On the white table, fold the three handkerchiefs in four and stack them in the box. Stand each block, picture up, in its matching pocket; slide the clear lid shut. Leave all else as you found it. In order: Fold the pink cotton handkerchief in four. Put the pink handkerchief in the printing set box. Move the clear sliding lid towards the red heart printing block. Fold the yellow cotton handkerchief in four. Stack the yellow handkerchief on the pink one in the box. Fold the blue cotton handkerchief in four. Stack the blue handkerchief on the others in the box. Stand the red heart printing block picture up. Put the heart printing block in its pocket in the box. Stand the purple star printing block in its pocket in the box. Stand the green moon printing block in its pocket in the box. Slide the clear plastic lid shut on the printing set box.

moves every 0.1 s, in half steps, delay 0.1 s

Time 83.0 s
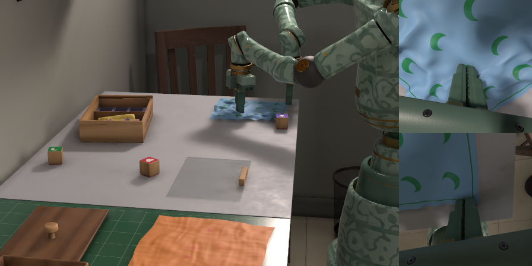C520 R574662782499600500508500600002e578583850 L532663758501600500544499410002e577614702

hold
R504494503501500497540 L499492498500498500540
R504480503501500497540 L499476498500498500540
R500460500500500500540 L499456498501500502540
R500444500500496500535 L503442496500498500528
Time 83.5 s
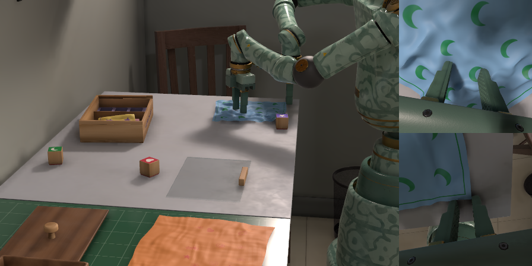C520 R574659782500600500508500600042e578580850 L532660758501600500544499410057e576613701

R492424502500482500500 L506430485500478500500
R480410504500464500500 L507426471500456500500e476476465
R461414508502442499500 L511432455501434497500e468464438
R444430511502426499500 L514442447501420497500
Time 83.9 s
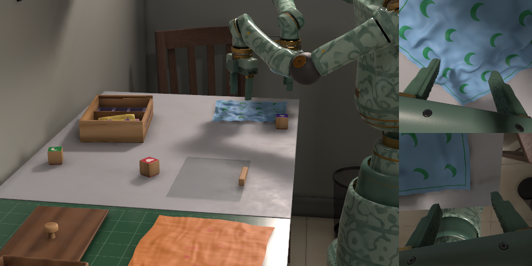C520 R571643783500600500490500599070e579569853 L533645754499600500562500422070e572608693

R440456511502418499500 L515448444500416496500
R445476512500416500500 L513454449500420496500
R443486513500414500500 L510464460500438496500
R439488513500414500500 L508476473499458498500
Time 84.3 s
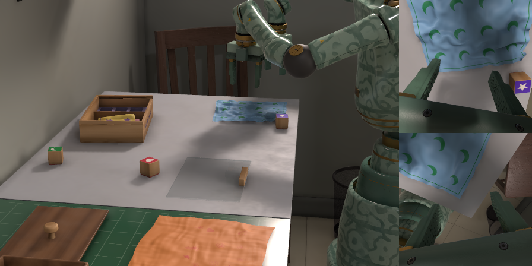C520 R560635785500600500442500581070e580567853 L535636744499600500593500464070e567600682

R441490512500418500500 L506488485499478498500
R447492511501428502500
R459494509501444502500
R473496506501462502500
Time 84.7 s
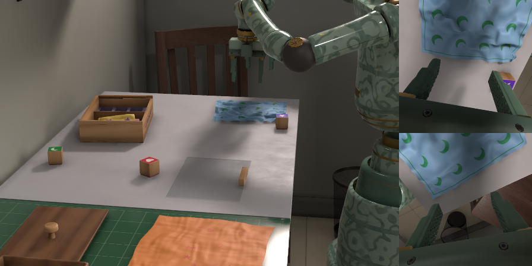C520 R548633788501600500406501535070e579570853 L535632740500600499599500483070e566596677

R488498502501482502500
hold
R500498500500500500500
hold
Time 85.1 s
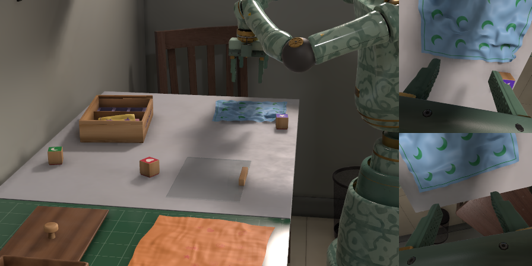C520 R544632788500600500402500518070e578571852 L535633740500600499598500483070e566596677

R502500499
R502500499
hold
R500514491500498500460 L504512503500498500460
R496540477500492500460 L508538507500494500460e513536507
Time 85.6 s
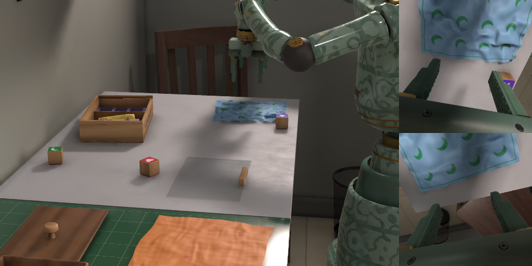C520 R544633788500600500402500518070e578571852 L535633740500600499598500483070e566596677

R492568461500488500467 L513570511500488500463e525558511
R488592449500484500500 L517594514500482500500e533570514
R490598453499486503500 L514598513501484502500
R496590472499492503500 L509590509
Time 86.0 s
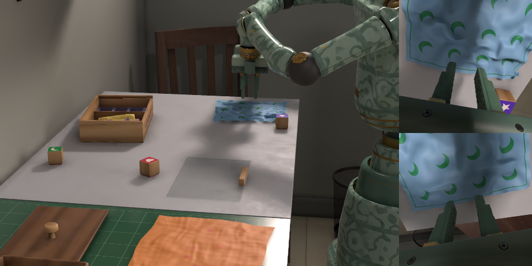C520 R542651779501600501400501508029e574584842 L539651743501600499600499493028e572610680

R499570489 L504568503
R501548497 L503548501
R500528500 L500526500
L500510500
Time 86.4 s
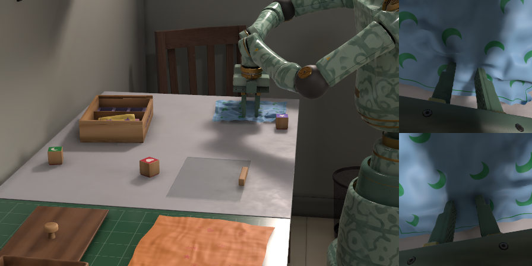C520 R542662777500600500400500507029e574590840 L539662743500600499600500494028e576616681

R501504502500500500497
R500504500500500500490
hold
R500504500500500500509
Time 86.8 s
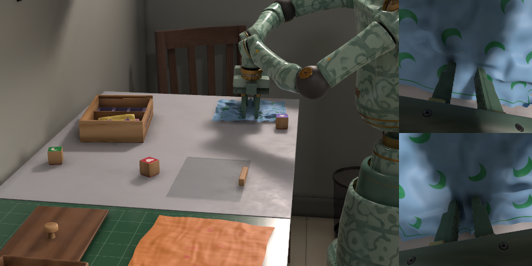C520 R542662777500600500400500507019e574591840 L539663743500600499600500494028e576616682

hold
hold
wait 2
R501504502500500500490 L500502500500500500490
R501506502500500500490 L500504500500500500490
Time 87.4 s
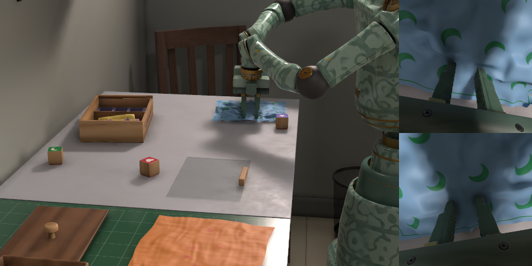C520 R542662777500600500400500507028e574591840 L539663743500600499600500494023e576616682

R501506502500500500491 L500504500500500500491
R501506502500500500491 L500504500500500500491
L500504500500500500495
R501506502500500500495
